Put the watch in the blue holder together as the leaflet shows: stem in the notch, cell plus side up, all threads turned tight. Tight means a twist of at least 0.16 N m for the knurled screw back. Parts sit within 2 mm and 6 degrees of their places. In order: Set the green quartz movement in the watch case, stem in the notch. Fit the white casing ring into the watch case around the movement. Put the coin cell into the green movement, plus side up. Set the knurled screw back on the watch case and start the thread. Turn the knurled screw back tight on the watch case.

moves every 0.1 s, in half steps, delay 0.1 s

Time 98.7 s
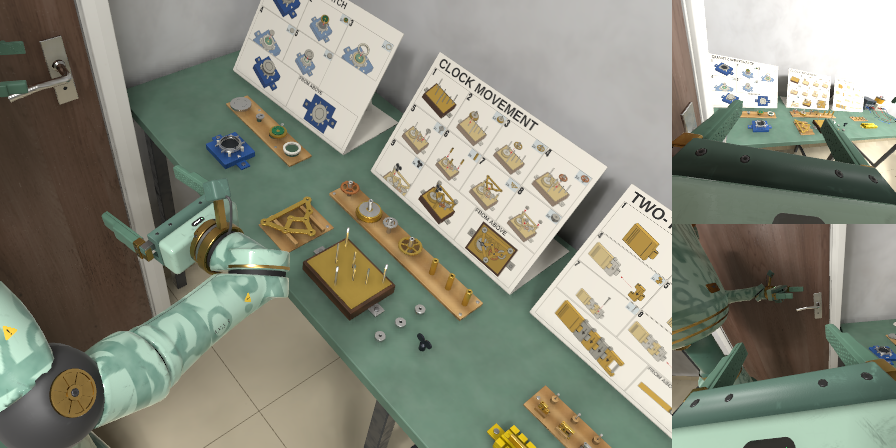C548 R445655400424507564564497577110e447627310 L379661475593507535535499406110e280644404

hold
B501500499
B503500496
B507499491
B510498487
B513498483
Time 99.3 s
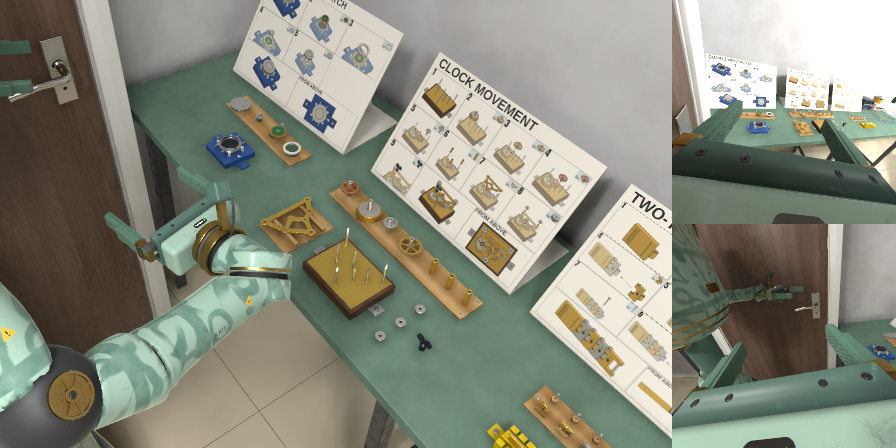C548 R447655400425507566565496576110e447627309 L382661476594507533533499406110e281644406

B516498478
B519497474
B522496471
B525496468
B527495465
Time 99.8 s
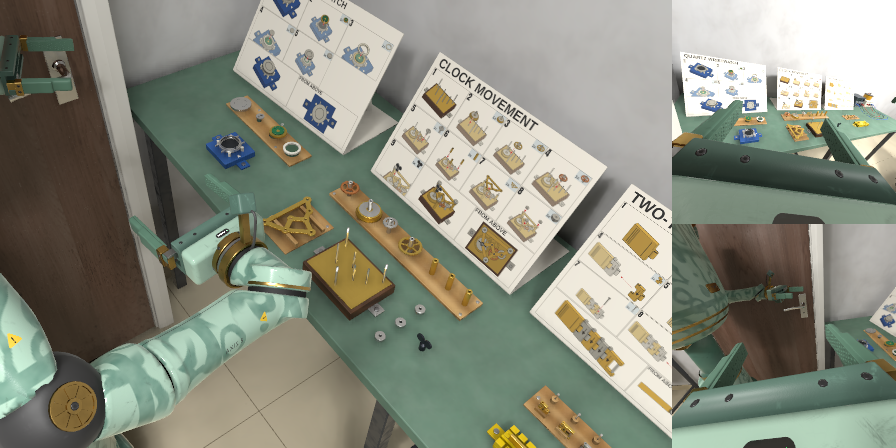C548 R457655398431507572572497569110e449627308 L400661479597507524524499403110e292644419

B529495461
B531495458
B533494456
B534494455
B535494454
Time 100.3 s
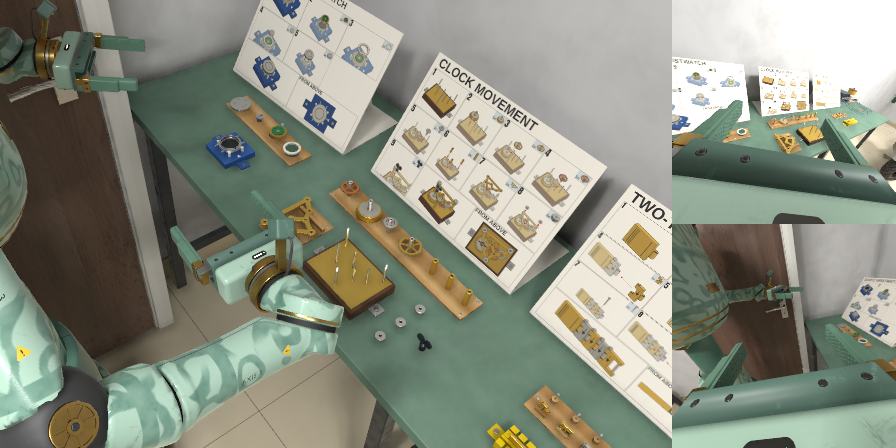C548 R473655392444507582582497557110e450627304 L429661482599507508509499400110e312644438

B536493453
B536493452
B536493451
B536494452
B536494453
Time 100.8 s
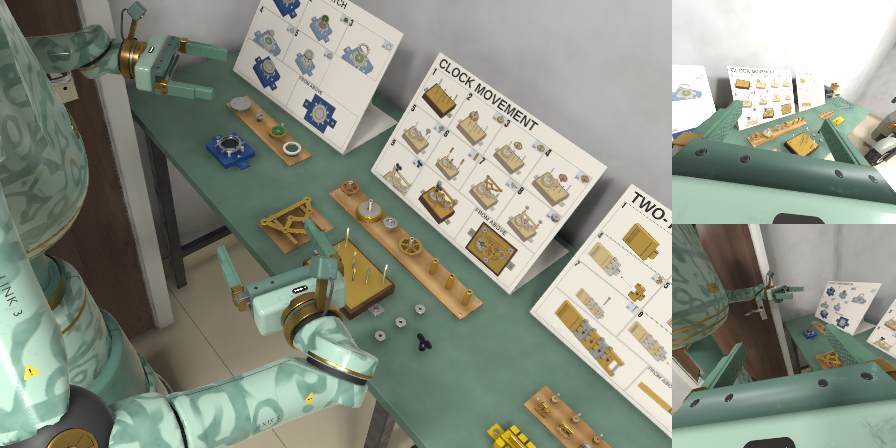C548 R490655382460507591591497541110e452627300 L464661478599507490490499401110e340644457

B535494453
B534494455
B533494457
B531494459
B529495461
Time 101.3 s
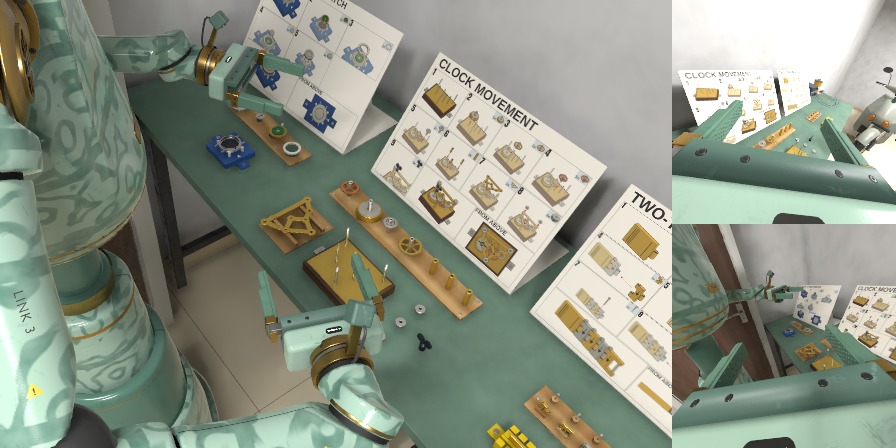C548 R504655370476507597597497524110e453627296 L495661469596507473473499404110e370644470

B527496464
B525496468
B522496471
B519497475
B517497478
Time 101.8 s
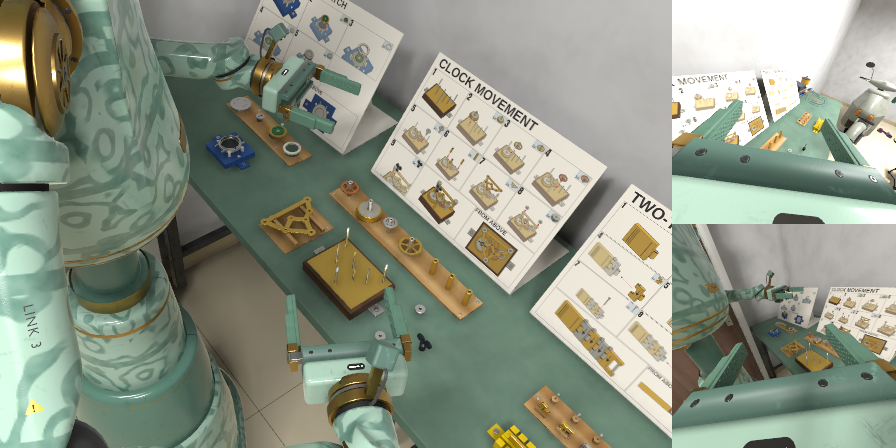C548 R514655360488507599599497512110e453627293 L517661460592508461461499408110e394644476

B513498482
B510499487
B507499492
B503499496
hold
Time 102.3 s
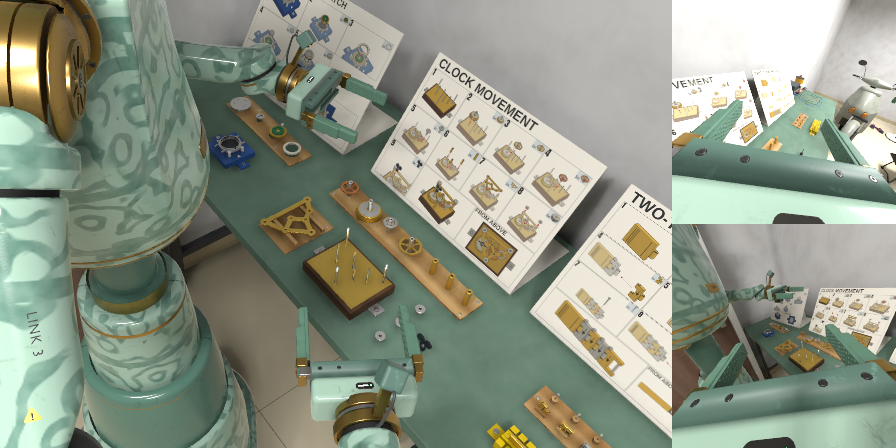C548 R517655355494507600600497507110e453627291 L526661455590508456456499410110e405644478

hold
hold
hold
hold
hold
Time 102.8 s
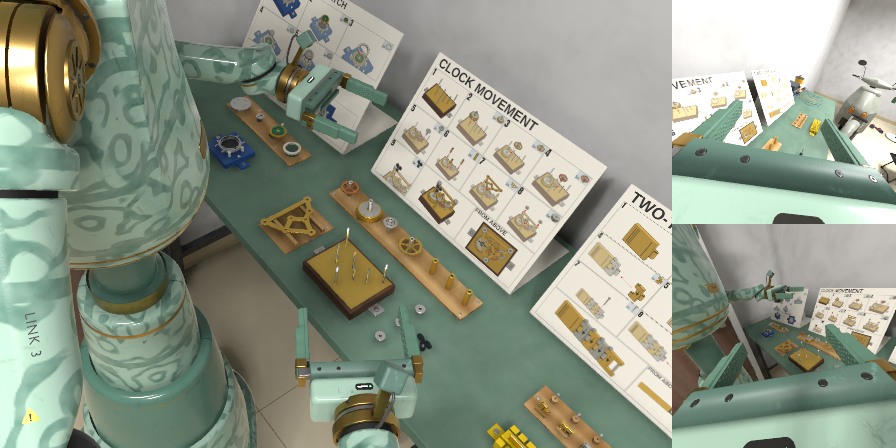C548 R517655355494507600600497506110e453627291 L525661455590507456456499410110e406644477

hold
L500500498502502500500
L502502488506508499500
L500508474512516500500
L498518459522528499500e527496548
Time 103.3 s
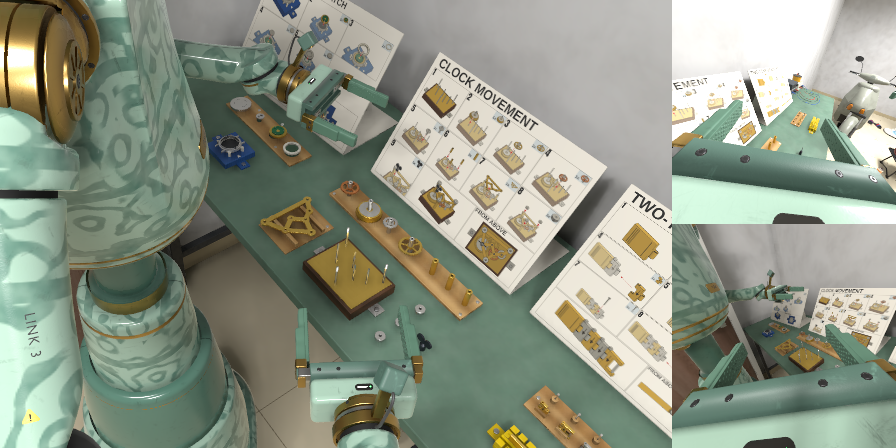C548 R517655355494507600600497507110e453627291 L526662453588509453452502412110e406644479

L491532452533540499500e540490571
L480550457542546502500e548482586
L466570473552552506500e552472597
L453590505560554507500e558458603
L440606548567554510500e559442608
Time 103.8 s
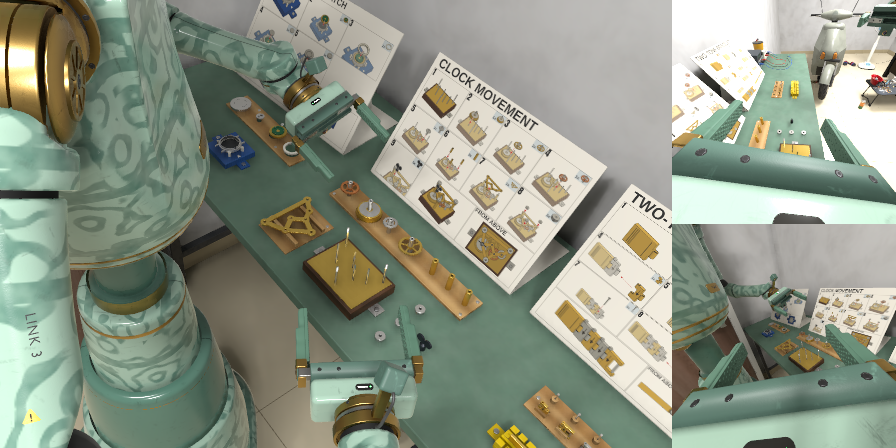C548 R517656355494507600600497507110e453627291 L520675442562533429422528445110e417641497

L431614597575552515500e555428607
L426610649578548520500e548416600
L425592691578542522500e539408591
L425568719573532523500e527404579
L424540729569524524500e515406565
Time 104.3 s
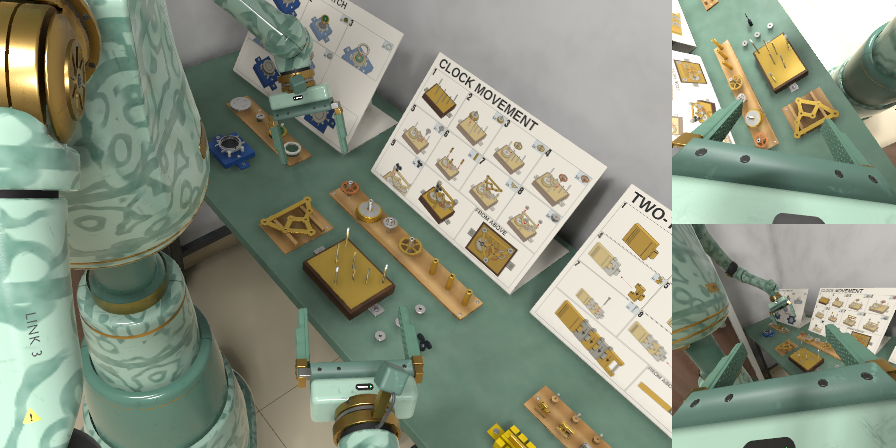C548 R517656355494507600600497507110e453627291 L501703478524584451405531507110e430621524

L425512723563518523500e507414552
L430494698553512522500e498424540
L442484659542506518500e496440528
L457482613530504513500e495458518
L475486561517502509500
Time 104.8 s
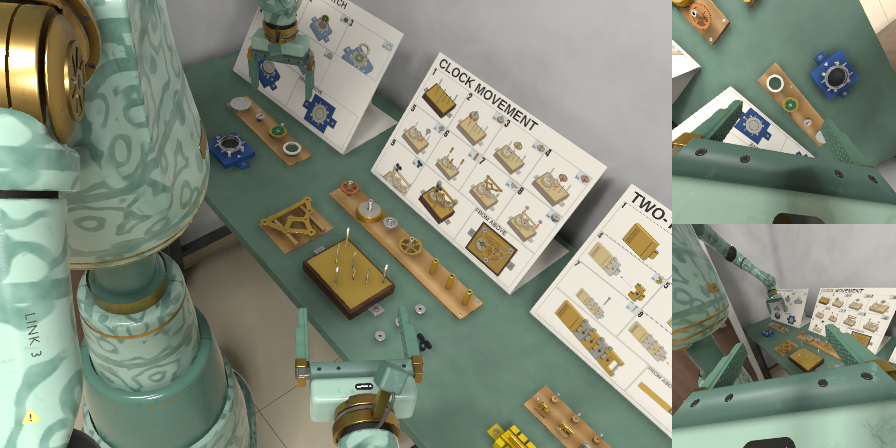C548 R517655355494507600600497507110e453627291 L483704530503600495404504529110e431599537

L489494521
hold
L500500500
hold
L500502500
R500508500e503502494 L500508500e498510500
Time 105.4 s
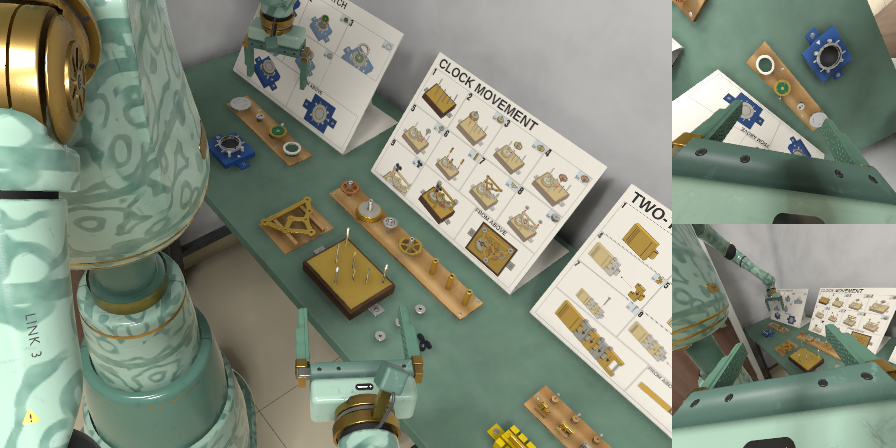C548 R517655355494507600600497507110e453627291 L481703535500600500404500529110e431596538

R500524500e506512489 L500522500e496526499
R500538500e506526489 L500538500e496542499
R500548500e507534493 L498548500e496550497
R500552500e507536497 L500552500e499552496
R500546498e505534497 L500546500e500548498
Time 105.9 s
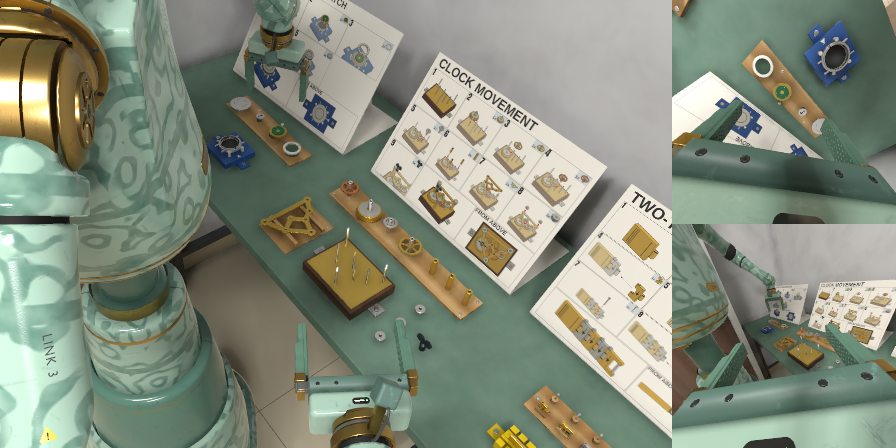C548 R517665355494507600600497507110e454632289 L481713535500600500404500529110e430605538

R500540498e503534494 L498540500e498540500
R498540500e503534494 L498540500e498540500
R498538502e503534494 L500538500e500540500
R500538500e503534496 L500538500e500540500
R500536500e503534496 L500536500e500538500
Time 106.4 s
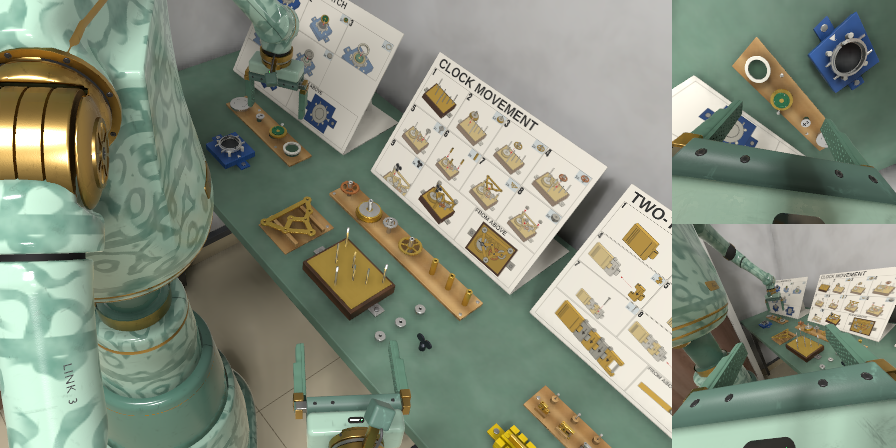C548 R517677355494507600600497507110e455641288 L481724535500600500404500529110e430617538

R500534500e501532494 L500534500e498536502
R498526500e500528488 L500526500e497530506
Le497516504
hold
hold
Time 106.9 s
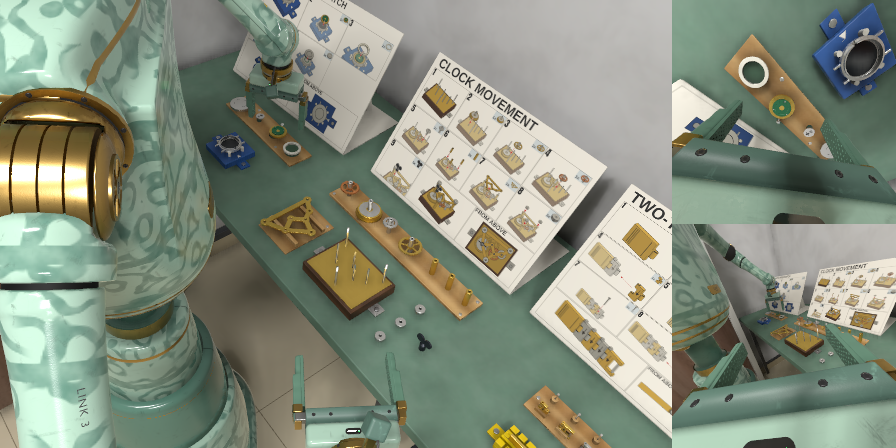C548 R517683355494507600600497506110e456649286 L481731535500600500404500529110e430625538

R500502500
hold
L500502500500500500460
L504506501500500500460
L506514501500500500460
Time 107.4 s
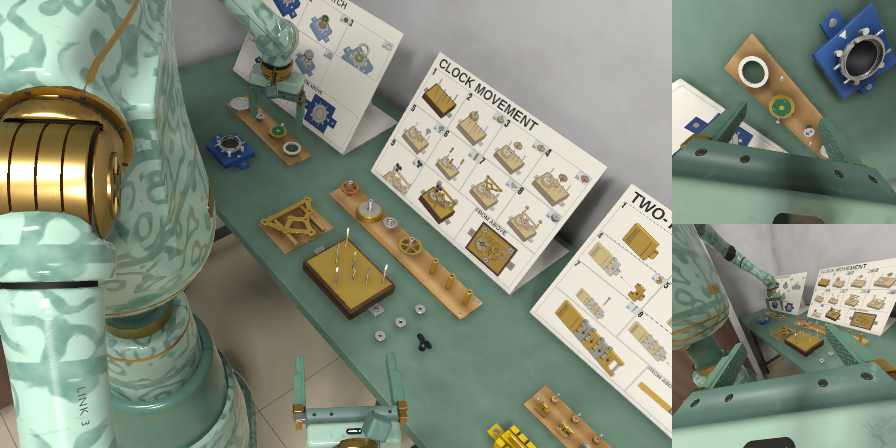C548 R517683355494507600600497507110e456649286 L481731535500600500404500529083e430625538

L504526499500500500464
L502536498
L502530500
L500516500
L500506500
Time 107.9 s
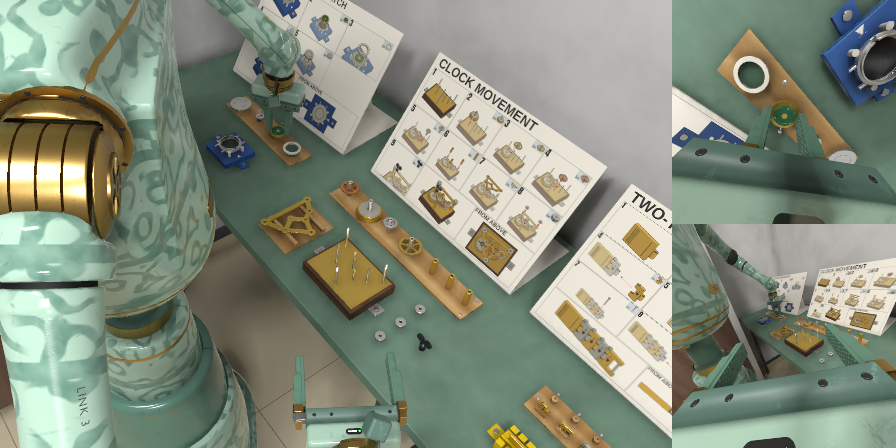C548 R517683355494507600600497507110e456649286 L482738535500600500404500529034e431632536

L498502500500502498489
hold
L498502500500500500500
L498490502
L498476500500500500492
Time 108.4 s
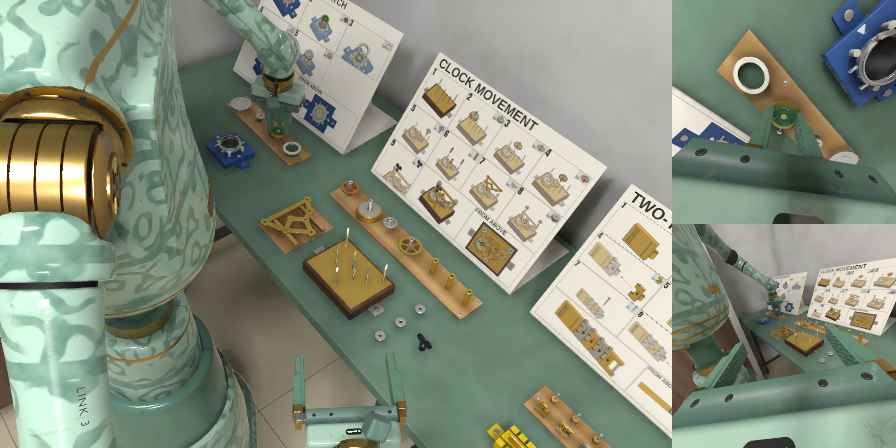C548 R517683355494507600600497507110e456649286 L482738535501600500405501530029e431632535

L496462497500508500500
L491454495500520502500
L479468489500546502500
L468488481500574500500
L463498476500588500500
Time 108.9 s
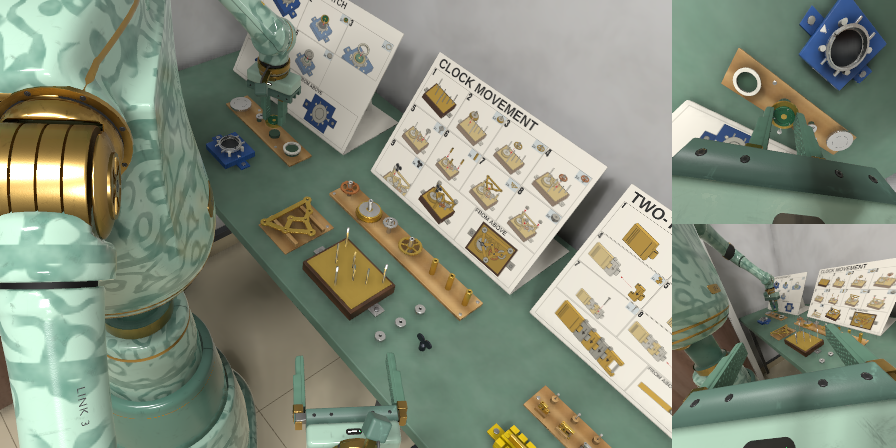C548 R517683355494507600600497507110e456649287 L479729533500600500416500554029e429623539

L461498476500592502500
L461500476502594502500
L459502476502596500500
L459500476500596500500
L459500476500594502500
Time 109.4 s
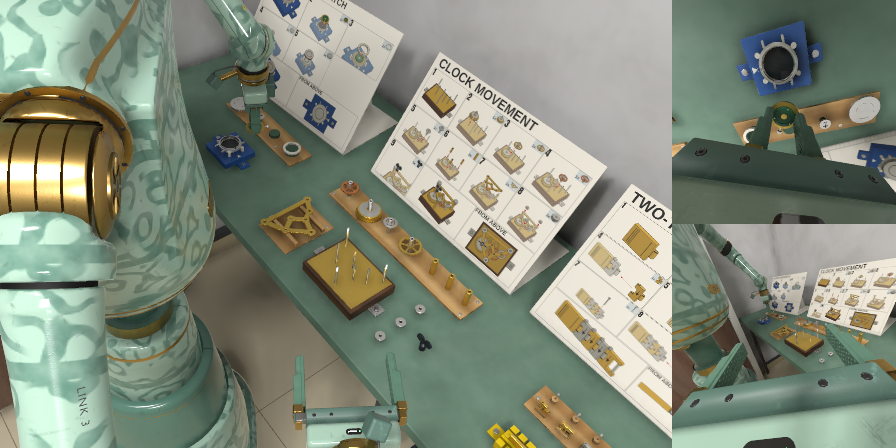C548 R517683355494507600600497507110e456649287 L468729526501600500490500599029e426618540

L461500476500594502500
L459500474500594502500
L465500479500584500500
L470502483500570500500
L481508489502544500500
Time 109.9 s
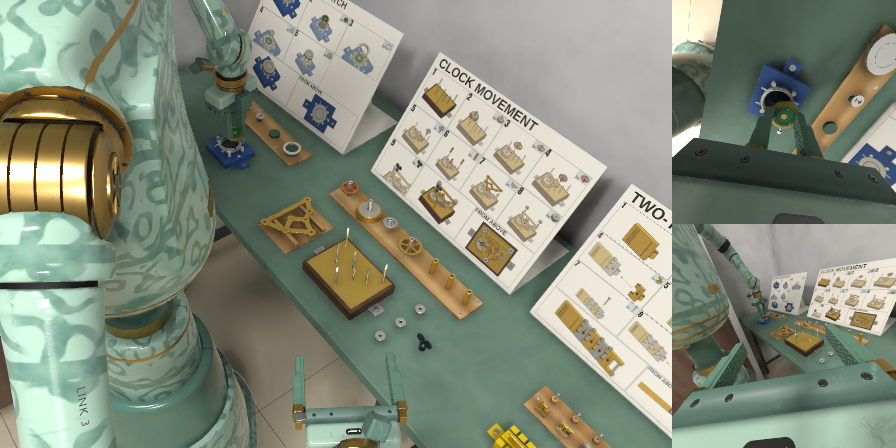C548 R517683355494507600600497507110e456649287 L458729520500600500568500573029e424614541

L493514495500518500500
L498510498500504500500
hold
hold
L500502500500500500500
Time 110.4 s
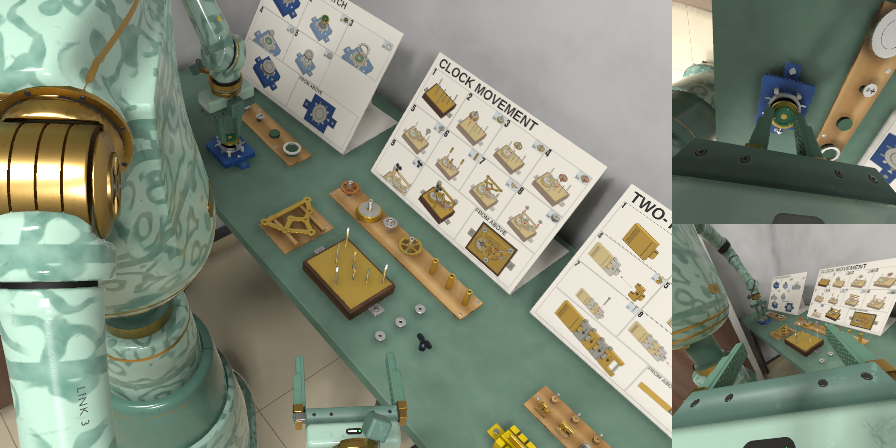C548 R517683355494507600600497507110e456649287 L456731519500600500578500563029e423616541

L500506502
L500512500
L500516500
L500512500
L500508500
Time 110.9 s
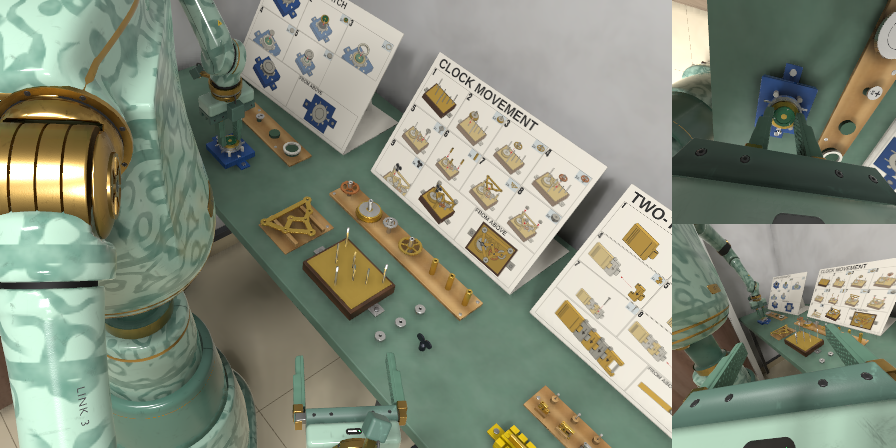C548 R517683355494507600600497507110e456649286 L456734519500600500578500563029e423618540

hold
hold
L500502500500500500510
L500502500500500500505
L498500498
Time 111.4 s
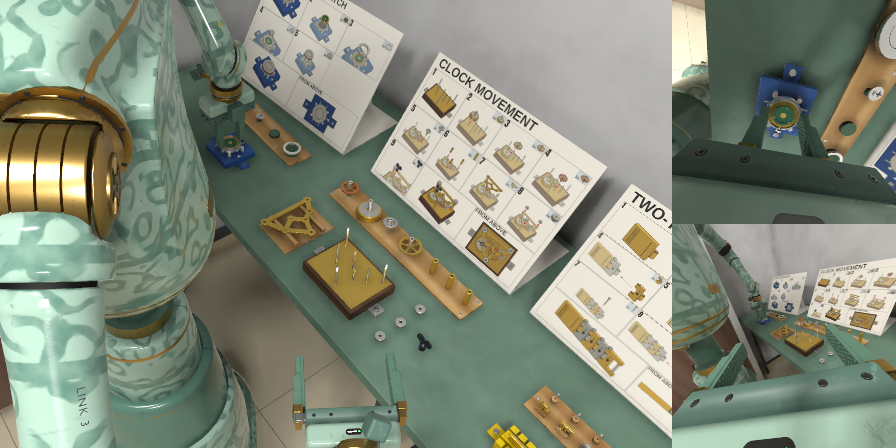C548 R517683355494507600600497507110e456649287 L456735519500600500578500563039e423619540

L502492500
L504482501500500500518
L522478501
L546482503
L574492505
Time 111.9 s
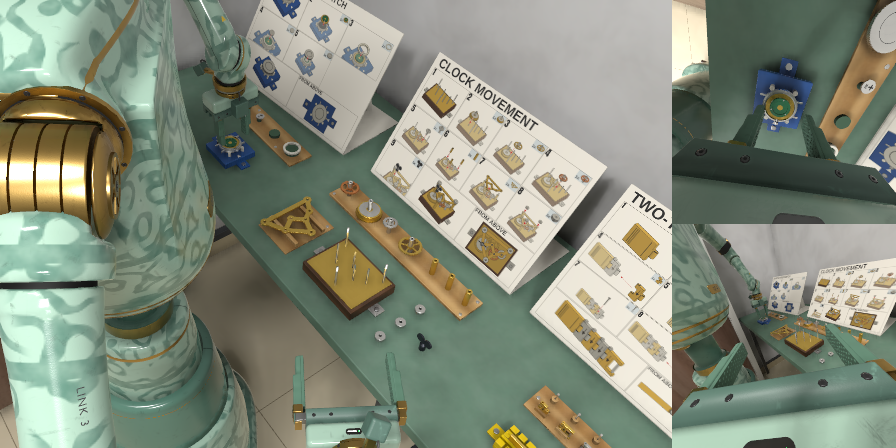C548 R517683355494507600600497507110e456649287 L459731519500600500578500563052e424617541

L596498506
L606500506500500502500
L602500505
L582506504
L554512502
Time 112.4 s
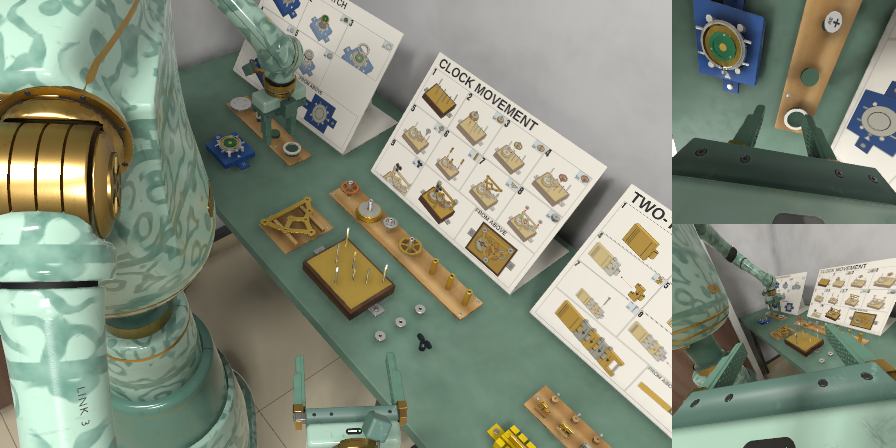C548 R517683355494507600600497507110e456649286 L485731520499600499578501563052e432628537

L528510502
L508506501500500500500
hold
hold
hold
L500504500
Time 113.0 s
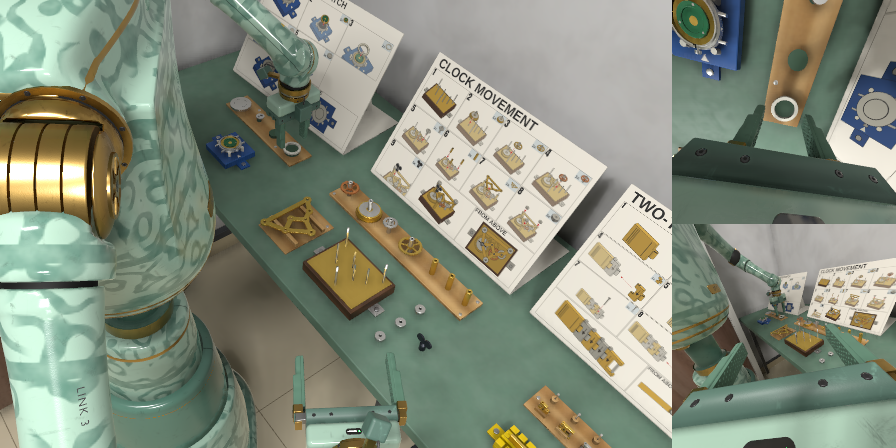C548 R517683355494507600600497507110e456649286 L491733521499600499578502563052e437633534

L500512500
L500520500
L500526502
L500520500
L500508500
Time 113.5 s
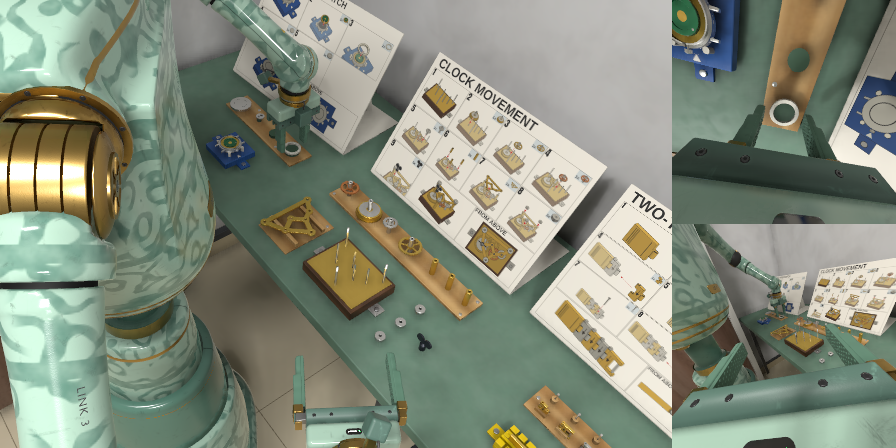C548 R517683355494507600600497507110e456649286 L491738521499600499578502563052e437636533

L498502502
hold
hold
L500498500500500500483
hold
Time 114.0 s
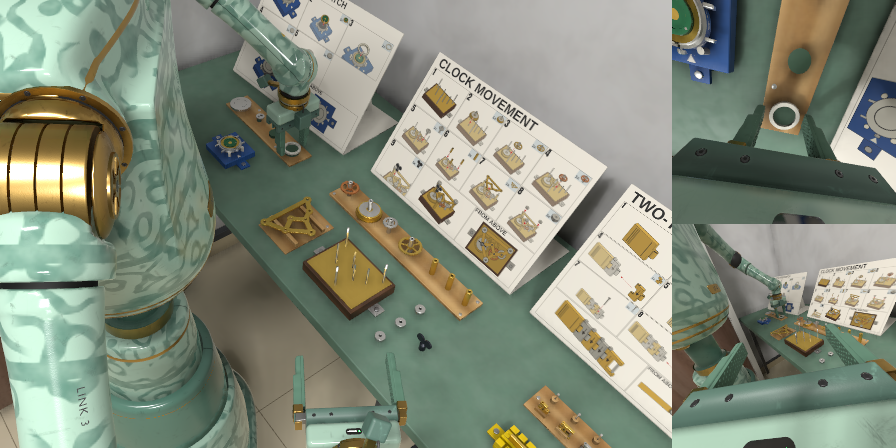C548 R517683355494507600600497507110e456649287 L491739521499600499578501563052e438637532

L500500500
hold
L500498500
L500486500500500500493
L498472500500500500504
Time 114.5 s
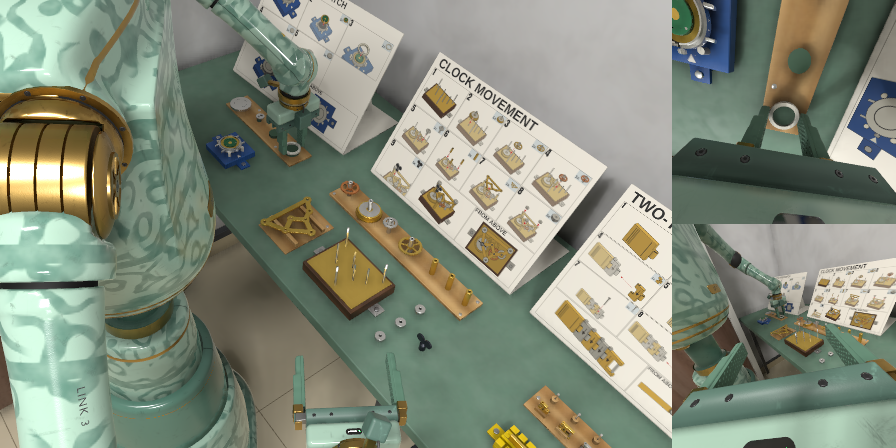C548 R517683355494507600600497507110e456649287 L491739521499600499578502563040e438637532

L490458499
L478454499
L446470496500500500500
L414488495
L398498495
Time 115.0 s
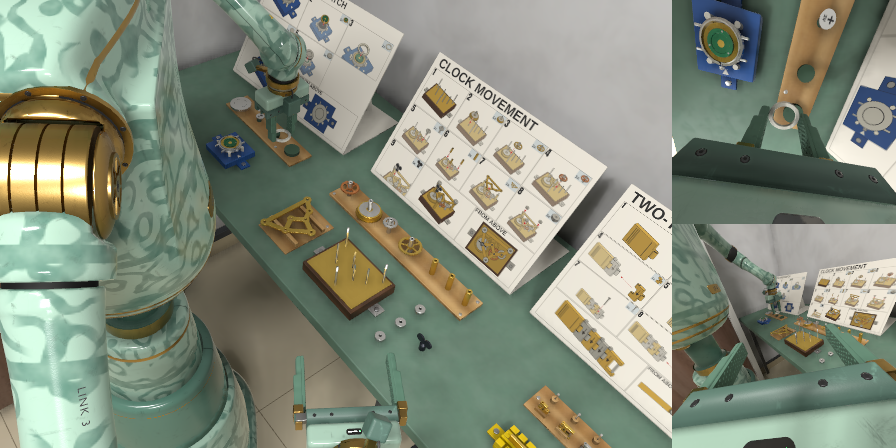C548 R517683355494507600600497507110e456649287 L482729520499600500578501563041e433628537

L394500492
L402500494
L418502494
L448508496
L478514499
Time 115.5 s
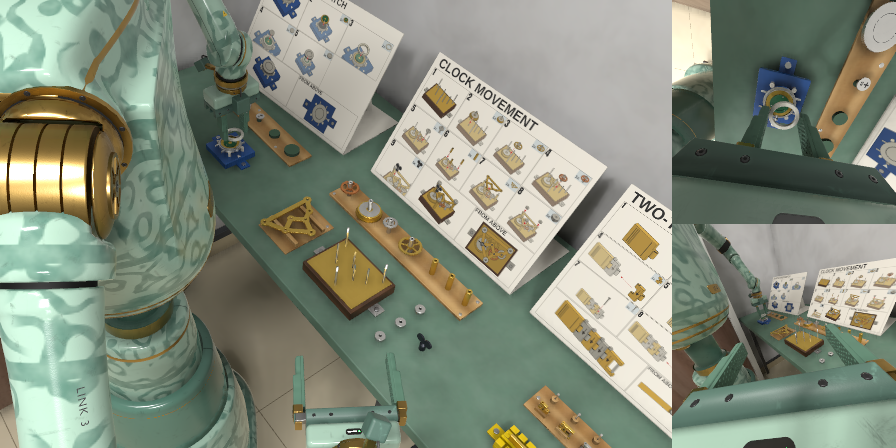C548 R517683355494507600600497507110e456649287 L457729519499600500578501563041e424615541

hold
hold
L500500502
hold
hold
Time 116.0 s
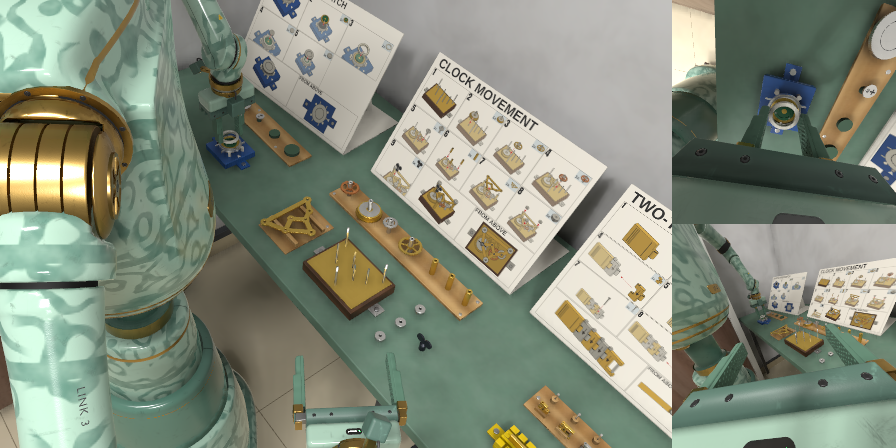C548 R517683355494507600600497507110e456649287 L456731519499600500578501563041e423615541

hold
L500502498
L502506498
L502512500
L500516500
L500514500
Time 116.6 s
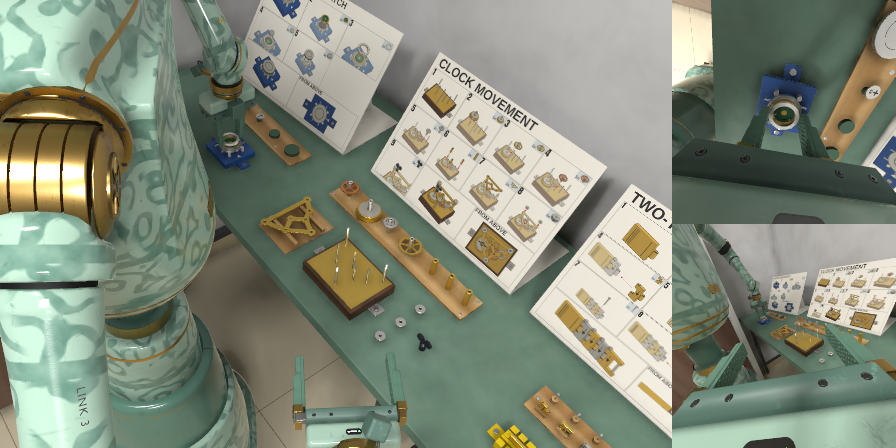C548 R517683355494507600600497507110e456649286 L456733519499600500578501563041e423617541

L500510500
hold
hold
hold
L500502500500500500510
L500502500500500500505
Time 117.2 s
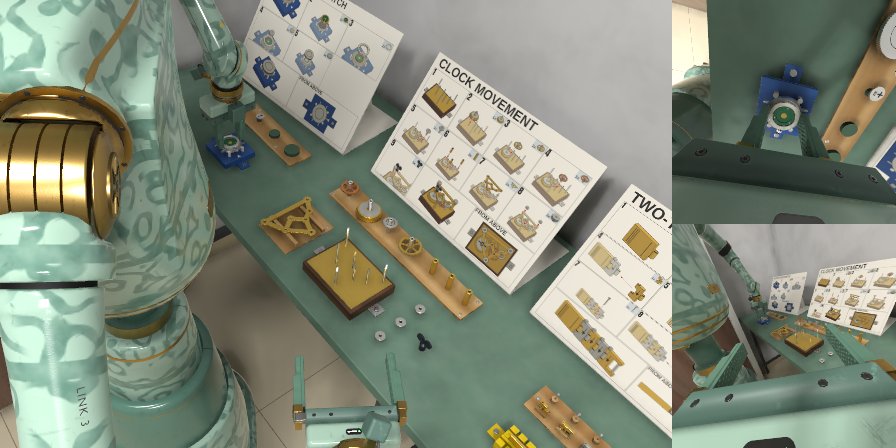C548 R517683355494507600600497507110e456649287 L456735519499600500578501563041e423619540

hold
hold
L500492500
L500484500
L506480513500490500484
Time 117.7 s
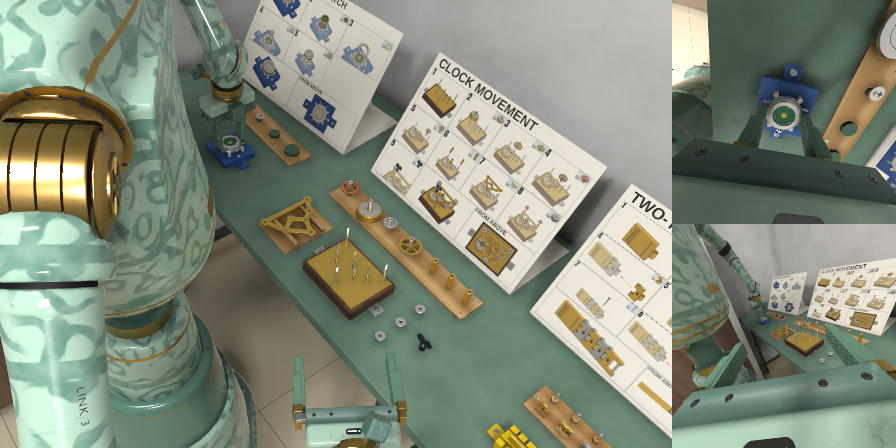C548 R517683355494507600600497507110e456649287 L456734519499600500578501563046e423619540

L515484535500470500500
L528490559500450500500
L539496580500432500500
L545500594500422500500
L545500592500420500500
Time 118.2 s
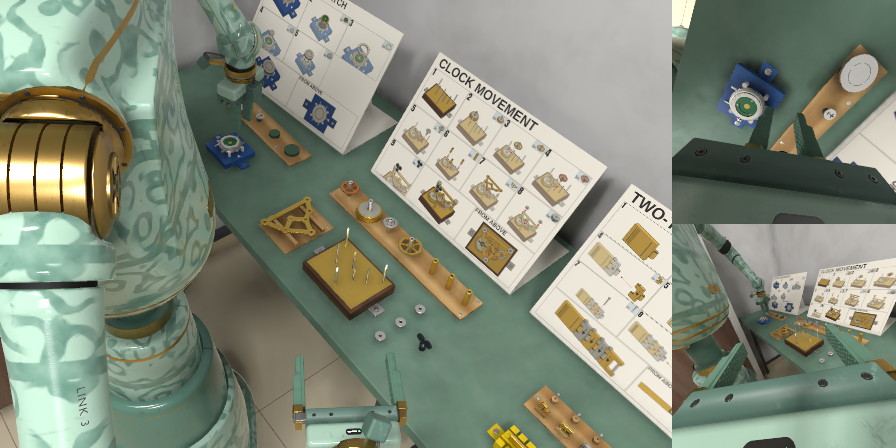C548 R517683355494507600600497507110e456649287 L463731534499600500544501590030e424616541

L538504574500434500500
L524512546500460500500
L511512522500480498500
L503506508
L500500502502500500500
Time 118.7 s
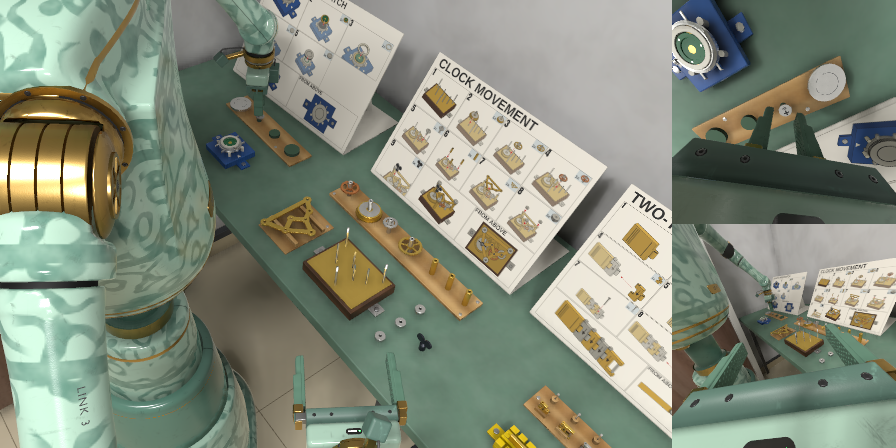C548 R517683355494507600600497507110e456649286 L470734548499600499502501600030e427622539

hold
hold
hold
L500506500
L502512500
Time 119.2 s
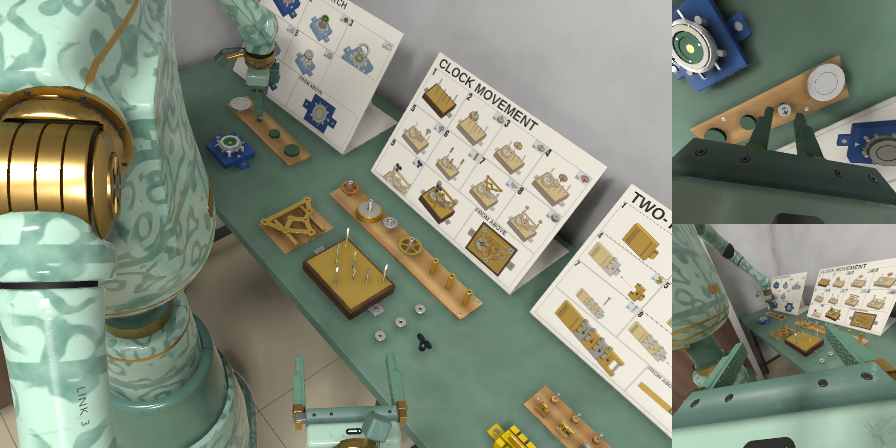C548 R517683355494507600600497507110e456649286 L470734548499600499502501600030e427622539

L502520500
L500526500
L500522500
L500510500
L500504500
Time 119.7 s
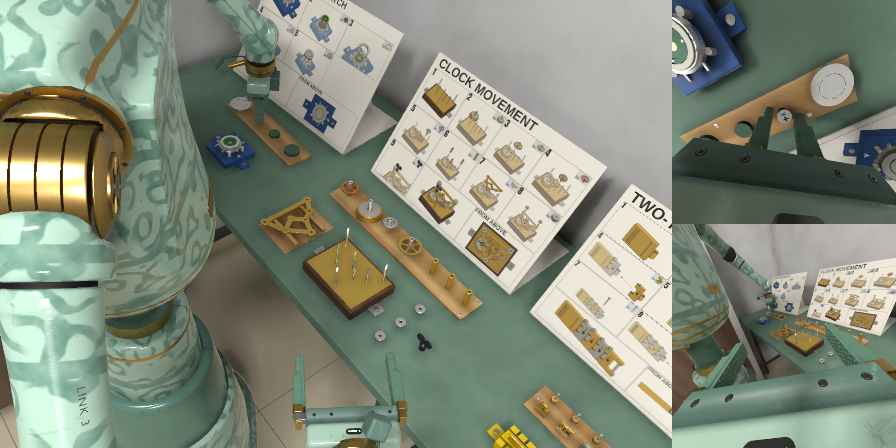C548 R517683355494507600600497507110e456649286 L471739548499600499502501600030e428627538

hold
hold
L498498500500500500483
hold
hold
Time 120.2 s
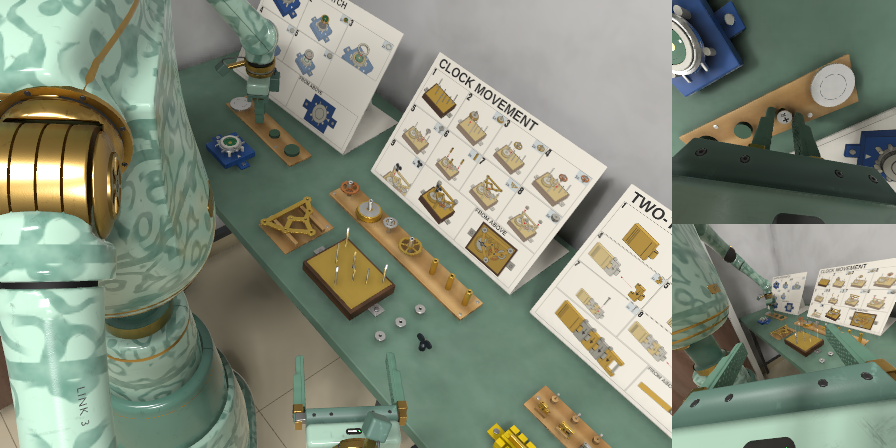C548 R517683355494507600600497507110e456649287 L470740548499600499502501600019e429627537

L500500500
L500498500
L500486500500500500493
L500472500500500500504
L497456493
L492450483
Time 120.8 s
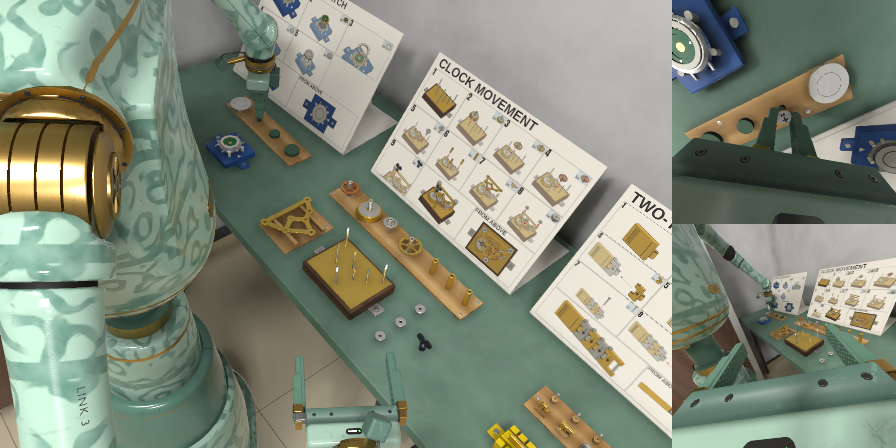C548 R517683355494507600600497507110e456649287 L471735548499600500502500600019e428624539

L478466456
L462486428
L454496412
L453498406
L458500415
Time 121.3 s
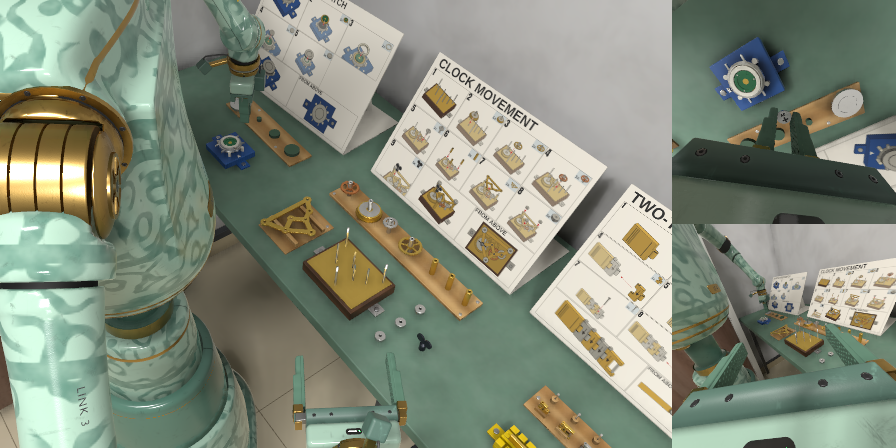C548 R517683355494507600600497507110e456649287 L462729531499600500502500600019e425614541

L466502432
L480508459
L490514482
L497510495500500500500
hold
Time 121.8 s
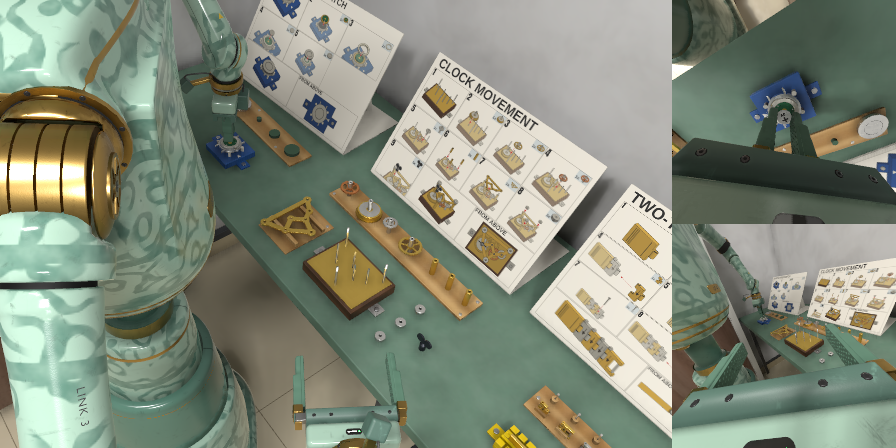C548 R517683355494507600600497507110e456649287 L456731519499600499502501600019e423615541

L500500502
hold
L500500500
L500502500
L502506500
L502512500
L500514500
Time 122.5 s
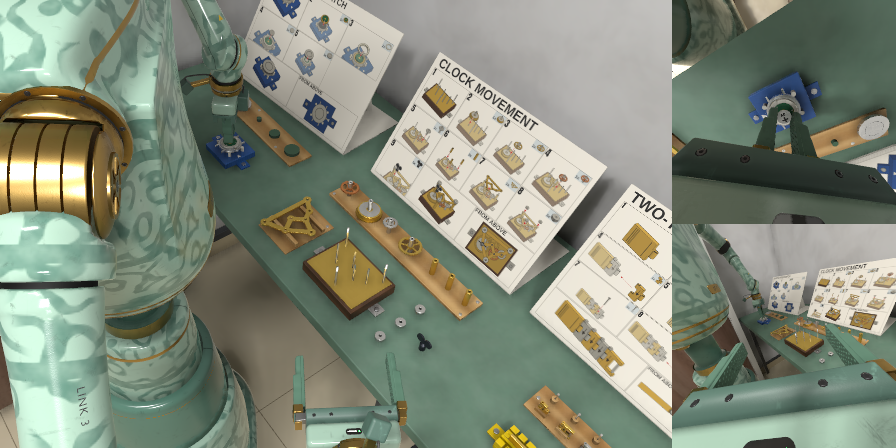C548 R517683355494507600600497507110e456649286 L456732519499600499502501600019e423616541

L500512500
L500508500
hold
L500502500500500500510
L498502500500500500506
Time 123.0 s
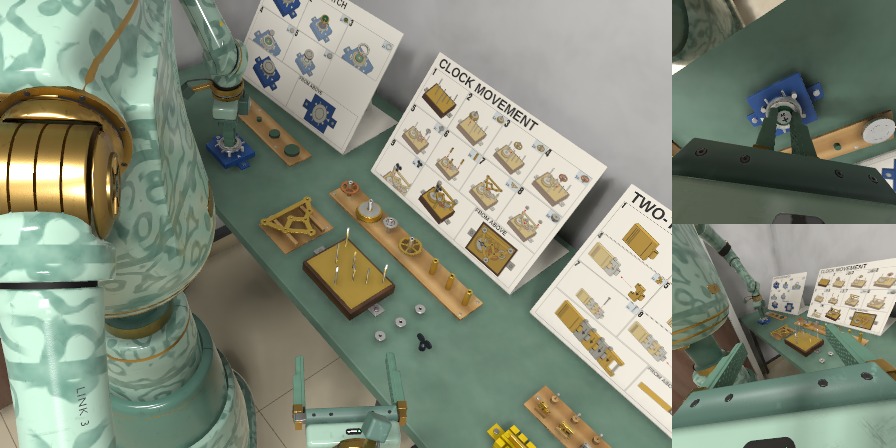C548 R517683355494507600600497507110e456649286 L456734519499600499502501600019e423619540

L498502500
hold
hold
hold
L500492500
L499484506500496500537
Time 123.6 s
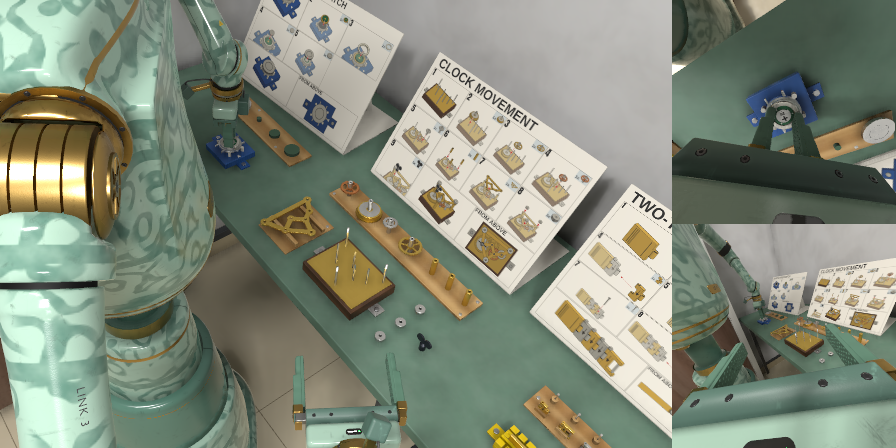C548 R517683355494507600600497507110e456649287 L456734519499600499502501600025e423619540

L502484531500482500500
L501488559500464500500
L502494583500450500500
L503498602500440500500
L504500608500436500500
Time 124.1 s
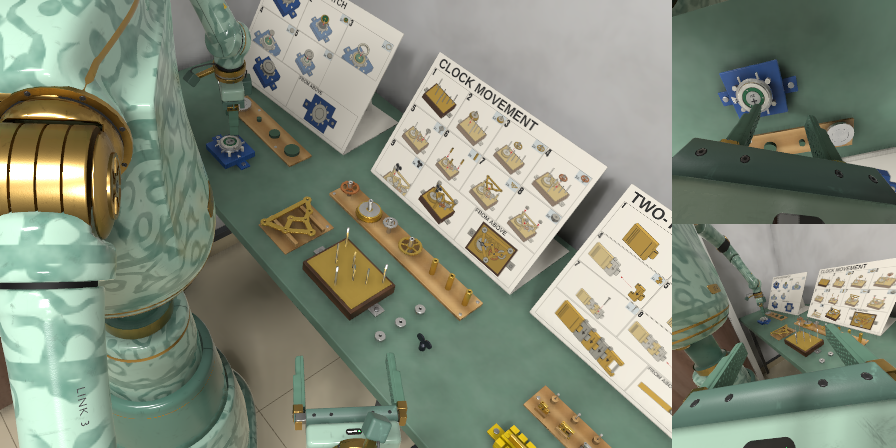C548 R517683355494507600600497507110e456649287 L456731534499600499472500596062e423613541

L505500606500436500500
L504502596500442500500
L502504579502450500500
L501510549502470500500
L499512520500488500500
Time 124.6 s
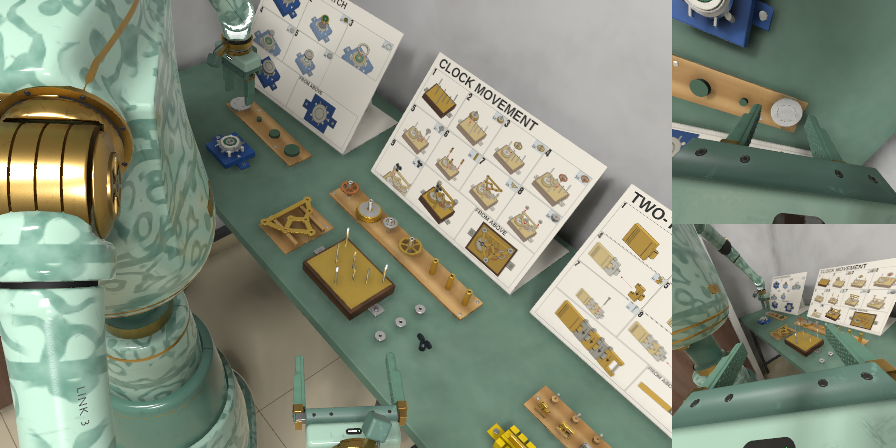C548 R517683355494507600600497507110e456649286 L458732559499600499427500568062e424616541

L499508504
hold
hold
L502506498
L502514498502500500500
